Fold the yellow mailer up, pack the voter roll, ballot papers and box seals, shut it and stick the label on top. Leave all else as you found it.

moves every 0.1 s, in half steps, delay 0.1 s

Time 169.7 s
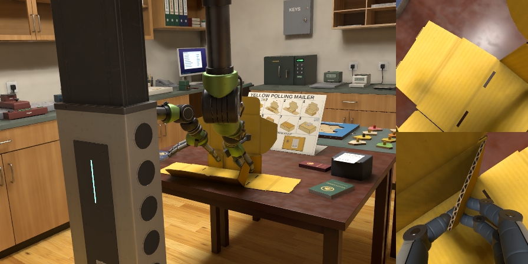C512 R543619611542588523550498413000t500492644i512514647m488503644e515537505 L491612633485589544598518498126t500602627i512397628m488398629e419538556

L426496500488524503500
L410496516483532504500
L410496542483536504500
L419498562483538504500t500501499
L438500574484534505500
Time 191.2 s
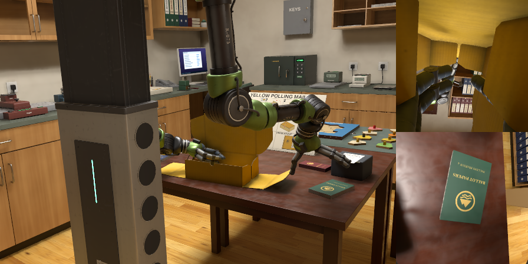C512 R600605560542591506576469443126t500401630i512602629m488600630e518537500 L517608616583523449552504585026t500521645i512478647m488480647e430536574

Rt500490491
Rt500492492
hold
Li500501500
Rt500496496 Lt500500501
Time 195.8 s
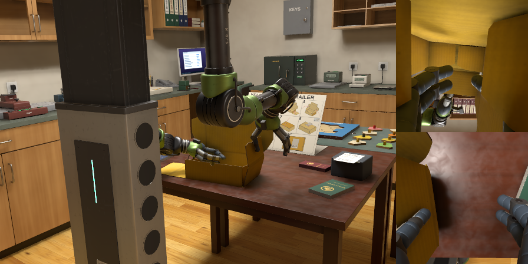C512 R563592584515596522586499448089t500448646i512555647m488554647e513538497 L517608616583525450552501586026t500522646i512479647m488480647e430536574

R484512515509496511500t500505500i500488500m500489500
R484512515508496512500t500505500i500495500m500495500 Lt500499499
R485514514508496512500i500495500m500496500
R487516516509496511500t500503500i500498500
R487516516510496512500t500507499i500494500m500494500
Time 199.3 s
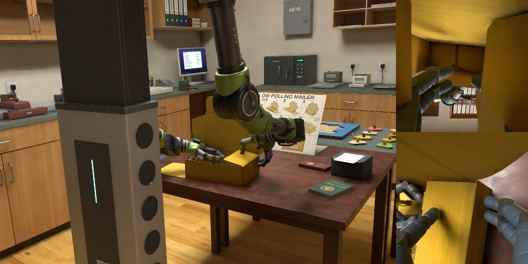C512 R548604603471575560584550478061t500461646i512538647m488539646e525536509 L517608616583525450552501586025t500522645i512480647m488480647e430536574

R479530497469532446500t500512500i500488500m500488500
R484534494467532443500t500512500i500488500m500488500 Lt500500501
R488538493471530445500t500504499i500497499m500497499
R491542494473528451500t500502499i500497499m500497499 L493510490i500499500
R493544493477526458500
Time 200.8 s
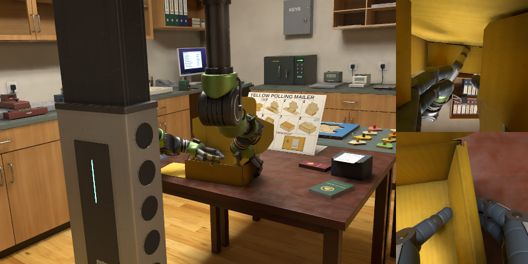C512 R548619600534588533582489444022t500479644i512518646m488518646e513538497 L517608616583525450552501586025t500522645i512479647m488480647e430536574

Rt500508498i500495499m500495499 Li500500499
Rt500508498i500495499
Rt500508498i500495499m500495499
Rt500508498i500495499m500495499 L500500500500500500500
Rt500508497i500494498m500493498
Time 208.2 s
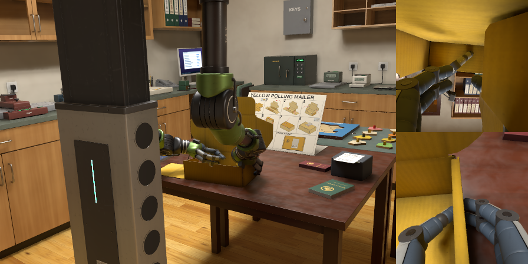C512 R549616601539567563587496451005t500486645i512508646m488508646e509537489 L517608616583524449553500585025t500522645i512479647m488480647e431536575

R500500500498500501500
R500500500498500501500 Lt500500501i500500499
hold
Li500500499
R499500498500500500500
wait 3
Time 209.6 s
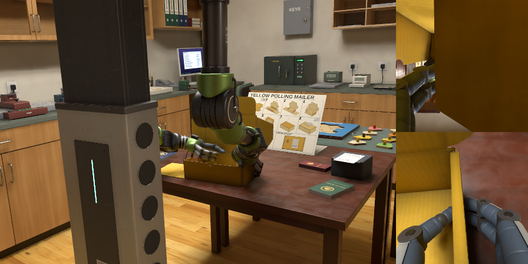C512 R548618600535574558587498450008t500485645i512511647m488510647e510537490 L515601616583522449552500585059t500540645i512462647m488465647e427537569

R503438501469500515500t500490500i500512500m500512500 L441438519t500502500
R503420498477500513500t500490500i500514500m500514500 L437446520504502502500t500497501
R497412488483500511500i500512500m500512500 L426464522524506511500
R485412481486498512500 L413484524545512521500t500497500
R449422491488498510500 L403500523562518529500
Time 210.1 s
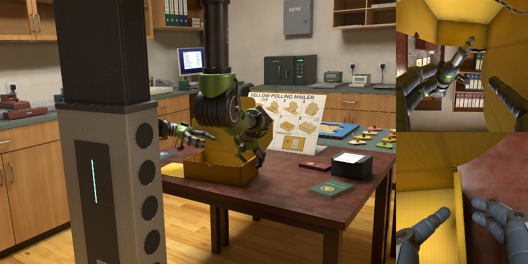C512 R548609600526586543587498451029t500475645i512521647m488521647e511537493 L505590620583523449553500585072t500546645i512457647m488458647e422538561

R410438509488498510500 L397506525570522533500t500499500
R390484526485500510500 L397510525572526537500
R393534534485500510500 L396510527572528537500
R420588535487500509500 L396514527570530538500
R450618530490500507500 L394514528568532539500
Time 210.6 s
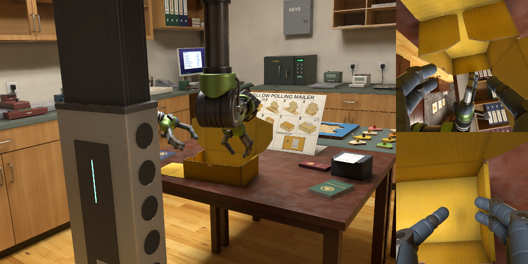C512 R533599601519592534587500452036t500473645i512526647m488526647e512537492 L484591625566563459567476570070t500544646i512457647m488457647e420538554

R477614527 L395516530567534540500
R494592523 L398518533567536540500
R501568516 L400520541565538541500
R503550508 L402524545562540541500
R501532502 L404528551561544542500
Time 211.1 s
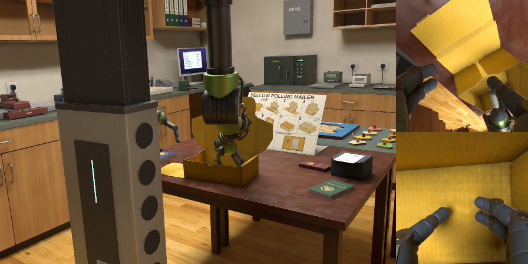C512 R527619607516594530587500451036t500473645i512526647m488526647e515537502 L463595633538591483587471539070t500544646i512457647m488457647e421537550

Rm500501502 L407532556559546543500
Rm500502503 L409534562556548545500
Rm500502504 L408536565553550544500
Rt500501500i500499500m500505504 L410540566551552545500
Rt500504499i500497499m500502503 L413548564547554546500
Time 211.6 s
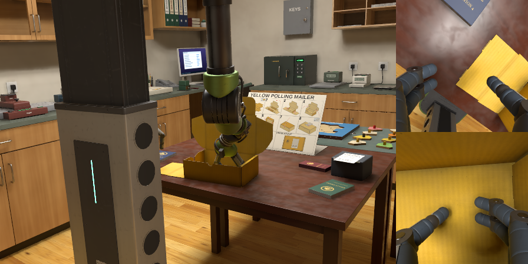C512 R528620608518594529587499451035t500473645i512526647m488525643e515537504 L443602644510598515599490501070t500544646i512457647m488457647e421537551

Rt500507498i500494498m500499502 L430566550545556547500
L451580534539554546500
Rt500504499i500497499 L473568517527542535500
Rt500500501i500500501
Rt500498501i500502501m500500504
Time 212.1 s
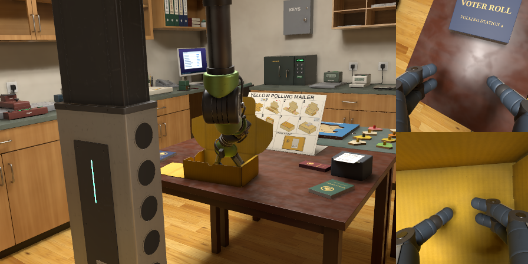C512 R528620608518594529587498451027t500479643i512521645m488525642e515537504 L430613654493591541593521470070t500544646i512457647m488457647e421537553

Rt500497501i500503501m500501504
Rt500496501 L501502502
Ri500502500
Rt500495501i500502500m500502504 Lt500504500i500496500m500495500
Lt500513500i500487500m500487500
Lt500520500i500480500m500479500
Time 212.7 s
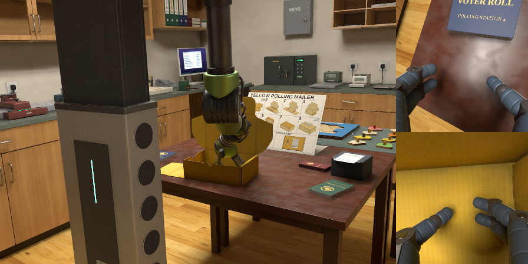C512 R528620608518594529587499451029t500478644i512524646m488525642e515537504 L429616655491589545589528464071t500545646i512457647m488457647e421537553

Rt500497501 Lt500525500i500477500m500477500
Lt500527496i500473496m500473496
Lt500527490i500472490m500473490
Lt500531481i500471485m500472485
Lt500524483i500476484m500476484
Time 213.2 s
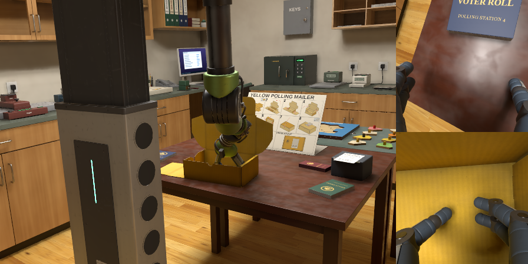C512 R528620608518594529587499451030t500477644i512525646m488525642e515537504 L429616655491589545589527464126t500576644i512426646m488426646e421537553

Lt500514489i500484489m500484489
hold
Rt500499501i500498500m500500504 L502500503i500497498
L504502514500504500500
L508506526500506500500
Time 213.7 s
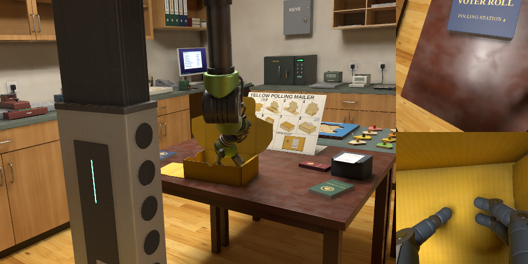C512 R528620608518594529587499451030t500477644i512525646m488525642e515537504 L429616655491589545589527464126t500601628i512397628m488398629e421537553

L511520524
Rt500498500i500501500m500501503 L512532514
Rt500497501m500501504 L514530500
L516518495
Ri500501500m500502504 L515512490501500502500t500503498
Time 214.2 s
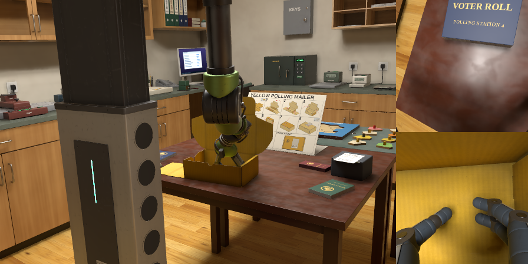C512 R528620608518594529587499451030t500477644i512524646m488525643e515537504 L431619658493589545588527462126t500601628i512397629m488398629e421538558

Rt500497501 L515506490t500504497
L515494490500500507500
Ri500501500 L516480492497500509500t500506494
L517466494494500509500t500508493
L519454492493500507500t500510491
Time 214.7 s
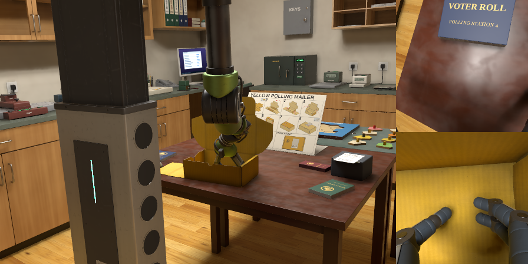C512 R528620608518594529587498451031t500477645i512525646m488526643e515537504 L432618657493589545588526461126t500597632i512397629m488398629e421538557

L524450489492500505500t500512489
L529452486490500507500t500514487
L534458483489500505500t500516485
L536464481491500504500t500518483
L530478483t500520481
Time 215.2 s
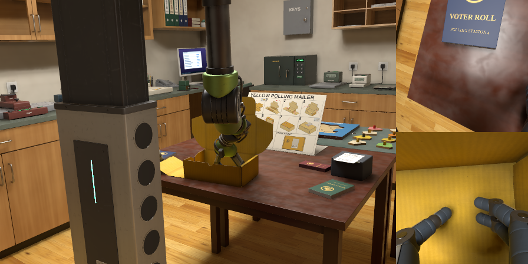C512 R528620608518594529587498451032t500477645i512525646m488526643e515537504 L435609656488591541587529460126t500594634i512397629m488398629e421538556

Rt500498500m500500503 L521490489
Ri500499500 L509494496
Lt500502497
Rt500502500i500498500m500500503 Lt500500499
Rt500504499i500497499m500498503 Lt500499500
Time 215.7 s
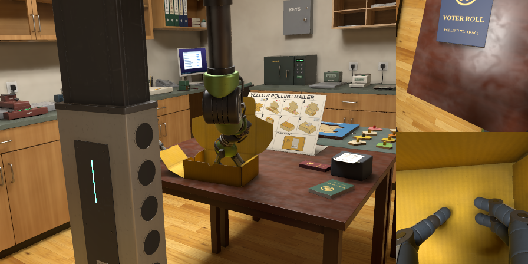C512 R528620608518594529587499451032t500475644i512525646m488525643e515537504 L439606654487592538586529459126t500610619i512397629m488398629e421538555

R498522494 Lt500500499
Rt500503500m500498503 Lt500499499
Rt500500501m500499503
Rt500494502i500504502m500501505 Lt500505494
Rt500493502i500504501 Lt500509491
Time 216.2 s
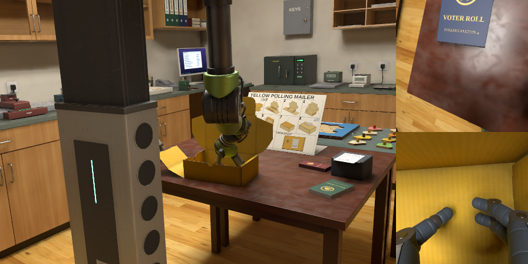C512 R528620608518594529587498451027t500479644i512522645m488525643e515537504 L439606654488592538586529459126t500598630i512397629m488398629e421538555

Rt500492502 L511510495497500499500t500511490
Rt500492501m500502505 L537538483492500498500t500512489
Rt500493501m500502506 L545544480492502498500t500512488
Rt500494501m500501505 Lt500511489
Rm500501506 L517516494
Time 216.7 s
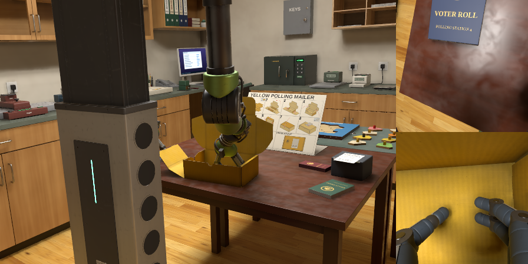C512 R528620608518594529587498451036t500472645i512526646m488525644e515537504 L442610652488593536587527458126t500604626i512397629m488398629e421538556

Rm500503505 Lt500504494
Rt500499500m500503506 Lt500504494
Rt500503500m500504506 Lt500503495
R501502502500500500500t500504499 Lt500504493
Rm500505505 Lt500501496
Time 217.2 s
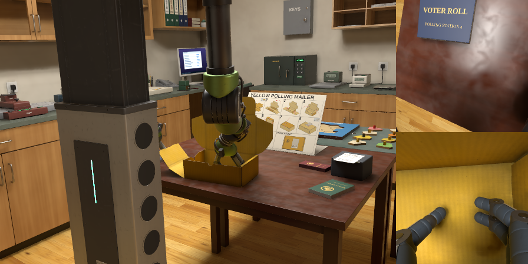C512 R528619607518594529587498451039t500469646i512526646m488525646e515537504 L444612651489593535586526457126t500607623i512397629m488398629e421538556

hold
R503506501t500501500
Rm500505502 Lt500514486
Rm500506502 Lt500516484
Lt500513486
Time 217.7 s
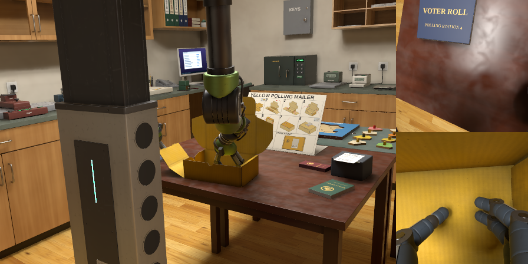C512 R528619608519594528587497451036t500473645i512526646m488525649e515537504 L445612651489593535586527457126t500595632i512397629m488398629e421538556

Rm500506501 Lt500507490
Lt500511486
Rm500505500 Lt500508489
Rm500504500 Lt500506491
Rm500503499
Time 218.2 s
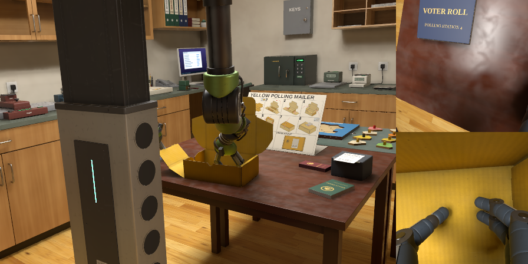C512 R528619608519594529587497451037t500473645i512526646m488528649e515537504 L445612651489593535586526457126t500600630i512397629m488398629e421538556

Rm500502499
Rm500501500 L501498497t500507490
R501508494 L509490496t500513486
R501510494m500499500 L519480492499500503500t500514485
L527482490t500510488
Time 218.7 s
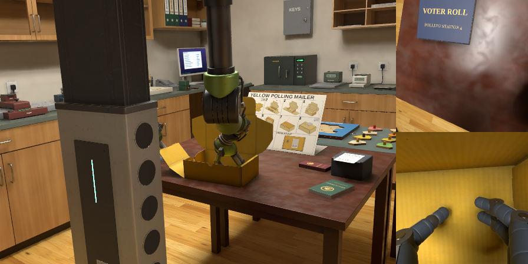C512 R528619608519594529587497451037t500473645i512526646m488529647e515537504 L445612651489593535586527457126t500602627i512397629m488398629e421538556

Rm500499501 L527494487t500508489
R499510496m500498501 L526504485t500510486
L523510485t500510487
Rm500498502 L518500488t500510487
Rm500497502 L512486492
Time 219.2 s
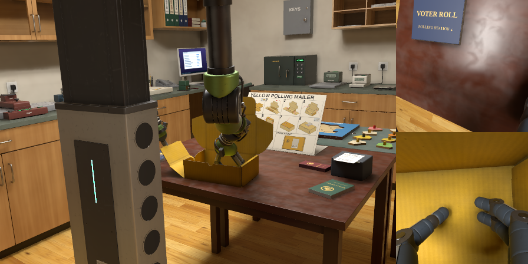C512 R528619608519594529587497451037t500473645i512526646m488528646e515537505 L450611649487593534586527457126t500599631i512397629m488398629e421538555

L510468493
Rm500496501 L510454493
Rm500496501 L516446492t500514486
L523446487t500517483
L533450481t500514485
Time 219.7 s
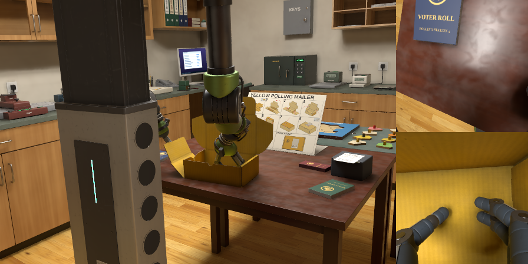C512 R528619608520594528587497451037t500473645i512526646m488528646e515537505 L452606648487593534586527457126t500595632i512397629m488398629e420537554

Rm500495501 L537456476t500506490
L532468479t500506490
L520480487t500505491
Rm500495501 Lt500504492
Rm500494501 Lt500505491
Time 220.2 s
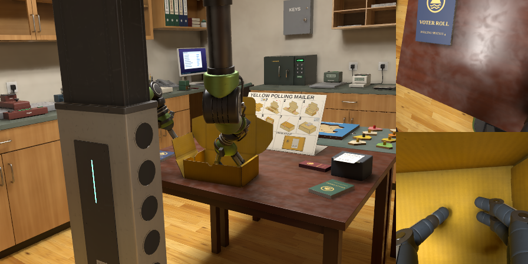C512 R528619608520594528587496451037t500473645i512526646m488528647e515537505 L458597644487593535586528457126t500603627i512397629m488398629e419537552

hold
Lt500510488
Lt500518483
Lt500521481
Rm500493500 L499500498t500514485
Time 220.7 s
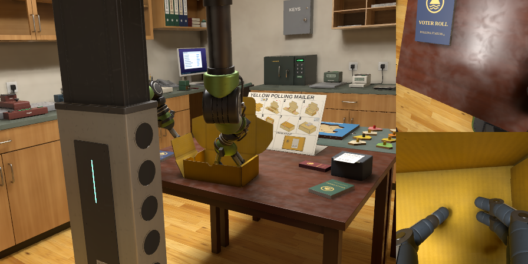C512 R528619608520594528587496451037t500473645i512526646m488527647e515537505 L458597644487593534586528457126t500600629i512397629m488398629e419537552

L496498498t500509488
Lt500507490
Lt500504493
Lt500504493
Rm500493500 Lt500507489
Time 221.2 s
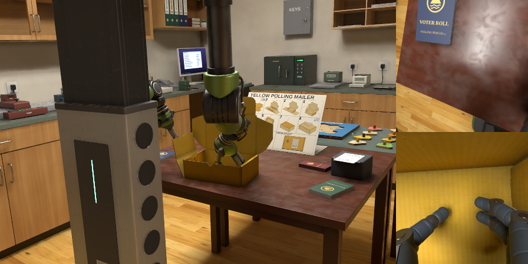C512 R528619608520594528587496451036t500473645i512526646m488527647e515537505 L458597644487593534586528457126t500602629i512397629m488398629e419537552

Lt500508489
Rm500492500 Lt500503493
Lt500501496
hold
hold
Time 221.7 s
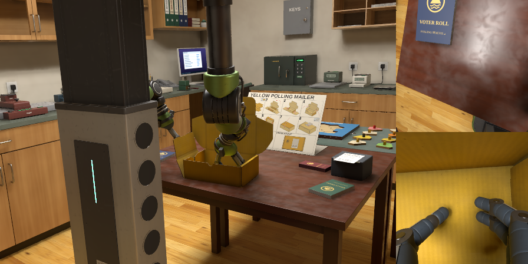C512 R528619608520594528587496451036t500473645i512526646m488527647e515537505 L458596644487593534586528457126t500603626i512397629m488398629e419537552

L502498499t500509490i500501501m500501501
L511490495496502493500t500495504i500511506m500510506
Rm500492499 L522480490491504487500t500488509i500513508m500513508
L533470485491506482500t500487509i500512507m500512507
L540466481492504484500t500488508i500511507m500511507
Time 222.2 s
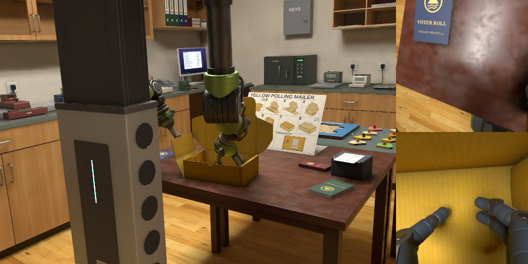C512 R528619608520594528587496451036t500473645i512526646m488527647e515537505 L459596643489594533586526456126t500593633i512403632m488403632e419537552

L544468476493504486500t500489506i500513508m500513508
Rm500491500 L547474474493504486500t500490504i500512508m500511508
L545484473493504486500t500490503i500510507m500511507
L541494475493504486500t500487501i500510504m500511504
L533502481493504486500t500488500i500512502m500513502
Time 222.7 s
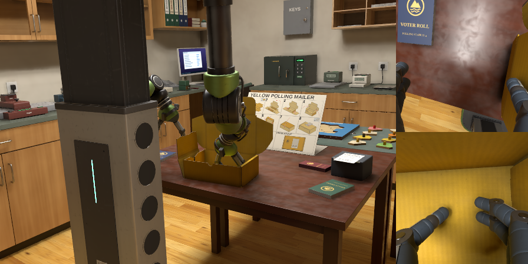C512 R528619608520594528587496451036t500473645i512526646m488527646e515537505 L467590639500596529587514453126t500573645i512421643m488420643e419537552

L526506485495504484500t500490499i500512501m500511501
L524510489496504486500t500490499i500512500m500512500
L522512493496504486500t500489500i500512500m500512500
L523514495494504487500t500489500i500511500m500511500
L523512495493504486500t500488500i500512500m500512500
